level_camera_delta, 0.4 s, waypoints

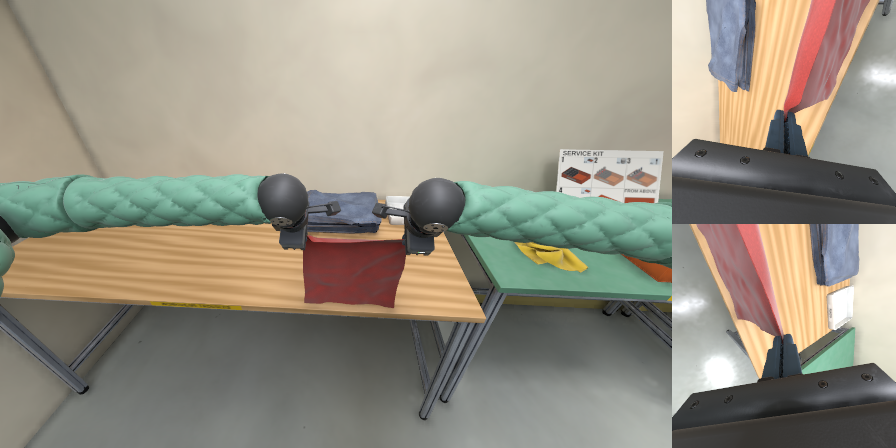R 173 373 496, 3 80 60, 5 -60 80, 2. L -83 373 514, 4 80 60, -5 60 -80, 4. Base. Head 3 33. Camera 1454, 0 55 83, 100 0 0

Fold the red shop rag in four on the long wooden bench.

R500471495491500501498 L500471496491500501496 B500500500
